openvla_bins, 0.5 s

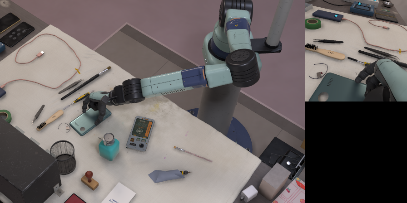R -230 55 1905, -38 77 52, -68 -61 40, 37, tips 16 12 124, 16 84 126, 6 44 66, -10 41 59, -22 41 54. Camera 1574, 5 -61 -79

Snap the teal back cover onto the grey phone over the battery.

163 115 113 128 109 105 61 128 133 127 129 123 127 128 129 127 128 129 127 128 129 127
